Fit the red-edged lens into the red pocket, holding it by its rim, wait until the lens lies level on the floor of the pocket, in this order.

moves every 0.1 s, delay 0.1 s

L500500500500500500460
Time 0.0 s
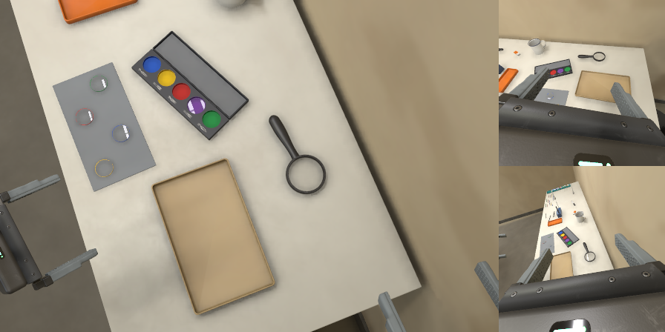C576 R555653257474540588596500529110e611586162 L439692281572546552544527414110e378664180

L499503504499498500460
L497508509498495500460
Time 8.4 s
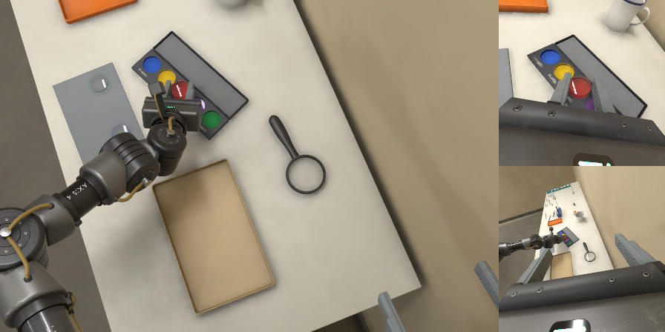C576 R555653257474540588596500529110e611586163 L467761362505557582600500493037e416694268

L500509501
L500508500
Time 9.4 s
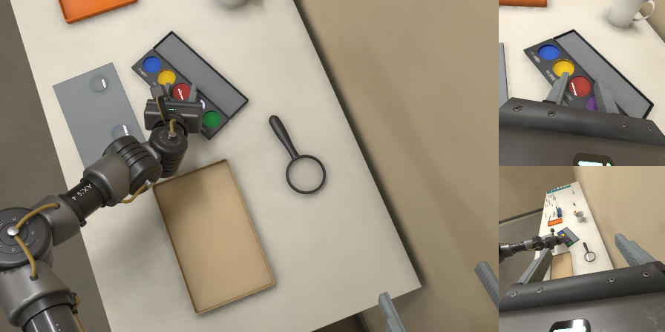C576 R555653257474540588596500529110e611586163 L467765363505556582600500494045e417696269

hold
hold
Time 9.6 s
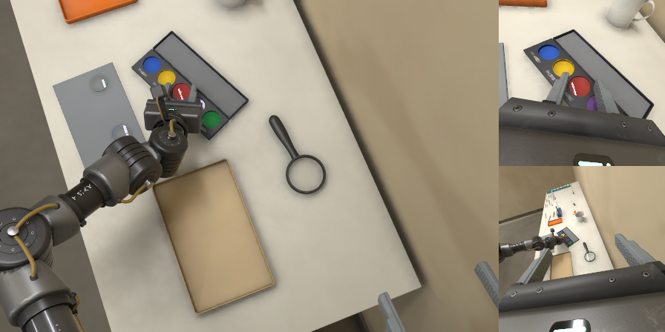C576 R555653257474540588596500529110e611586163 L467765363505556582600500493045e417696269

hold
hold
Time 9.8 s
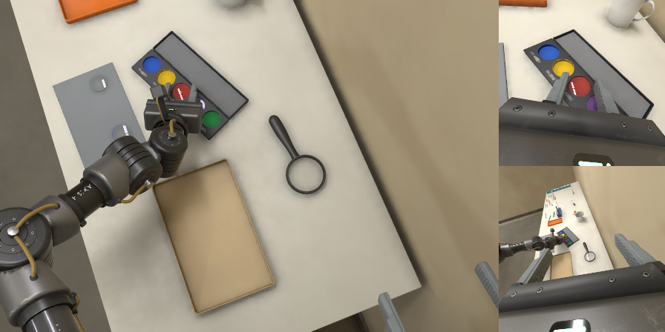C576 R555653257474540588596500529110e611586163 L467765363505556582600500493045e417696269

L500491499
L499481496500500500540
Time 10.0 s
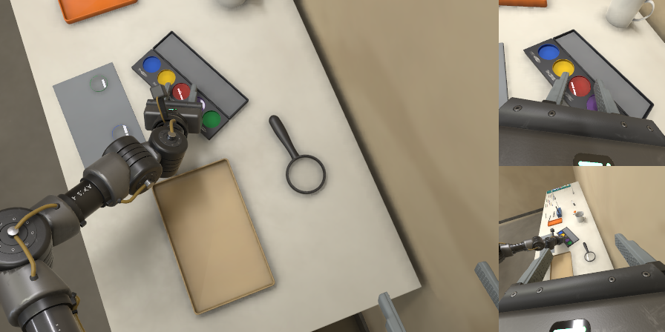C576 R555653257474540588596500529110e611586163 L467765362505556582600500493045e417696269

L499469490500500500540
L499465482500500500540
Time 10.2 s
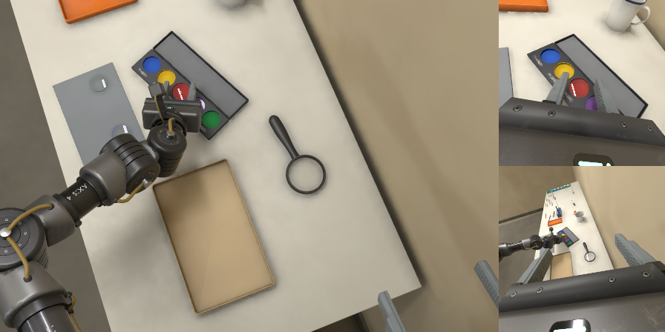C576 R555653257474540588596500529110e611586163 L467760362505556582600500494045e416694268

L499465477500500500540
L498469475500500500540
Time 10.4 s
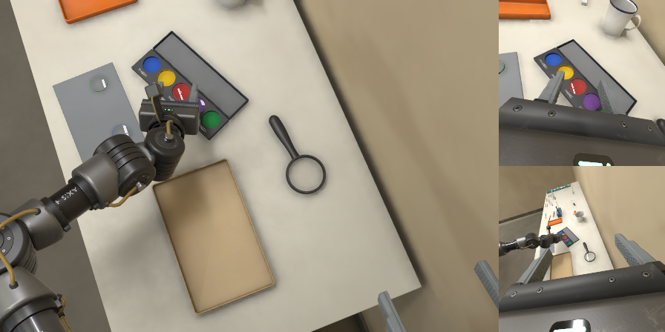C576 R555653257474540588596500529110e611586163 L467753357505556582600500494067e412691266

L499476478500500500536
L499482483
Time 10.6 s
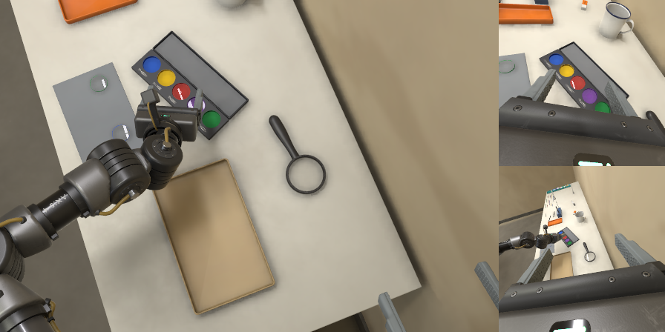C576 R555653257474540588596500529110e611586163 L467747352505556583600500493095e409688264

L500489488
L500494493
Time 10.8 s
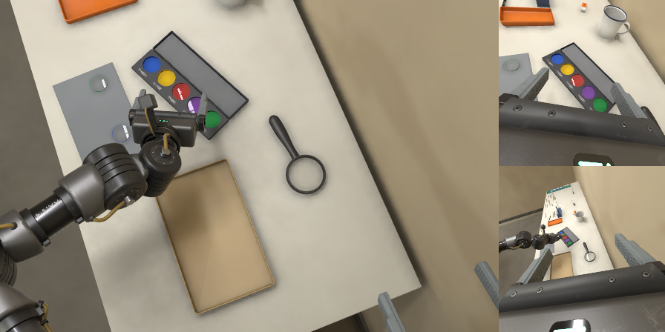C576 R555653257474540588596500529110e611586163 L466744349505556583600500493110e406686262

L500497497
hold
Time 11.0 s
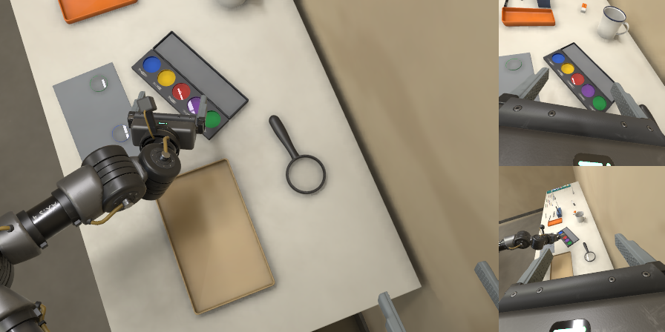C576 R555653257474540588596500529110e611586163 L466743348505556583600500493110e406686261

hold
hold
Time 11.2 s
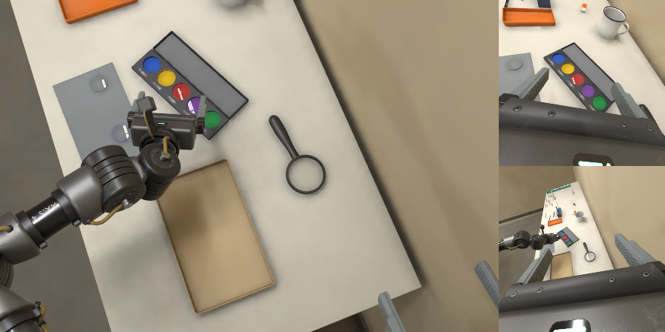C576 R555653257474540588596500529110e611586163 L466743348505556583600500493110e405686261

hold
hold
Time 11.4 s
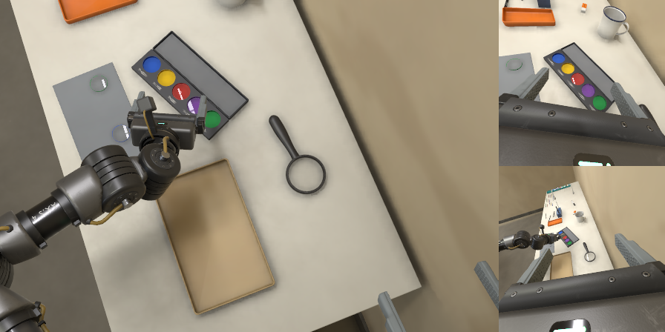C576 R555653257474540588596500529110e611586163 L466743348505556582600500493110e405686261

hold
hold
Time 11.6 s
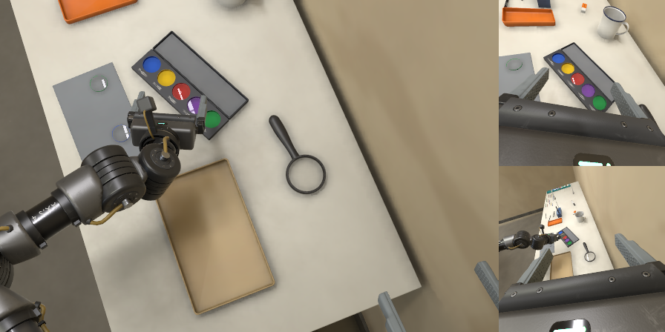C576 R555653257474540588596500529110e611586163 L466743348505556582600500493110e405686261

hold
hold
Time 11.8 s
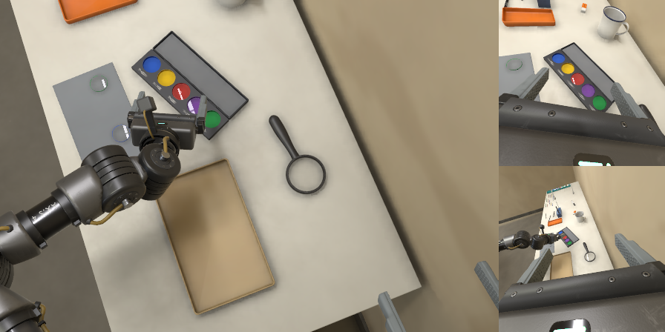C576 R555653257474540588596500529110e611586163 L466743348505556582600500493110e405686261

hold
hold
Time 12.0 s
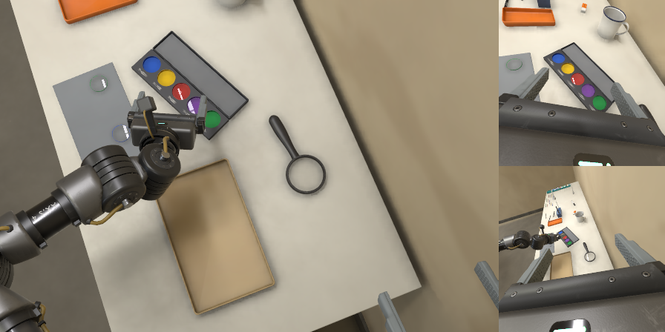C576 R555653257474540588596500529110e611586163 L466743348505556582600500493110e405686261

hold
hold
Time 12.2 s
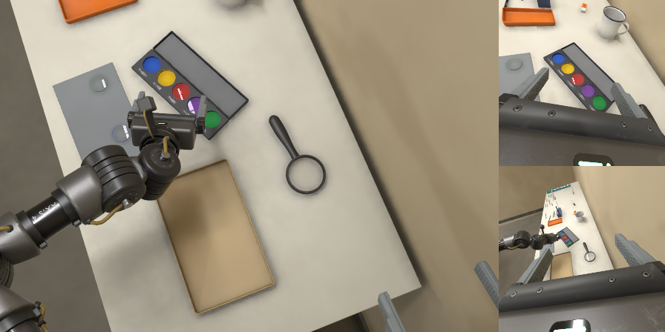C576 R555653257474540588596500529110e611586163 L466743348505556582600500493110e405686261

hold
hold
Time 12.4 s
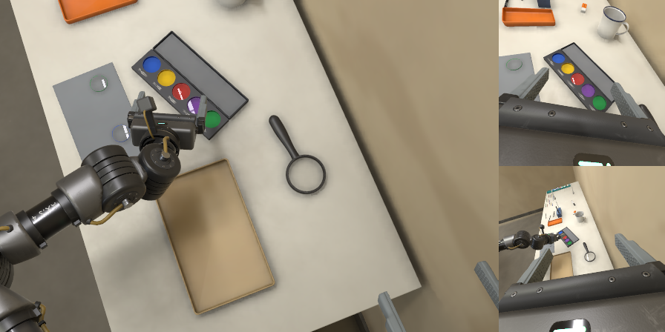C576 R555653257474540588596500529110e611586163 L466743348505556582600500493110e405686261

done
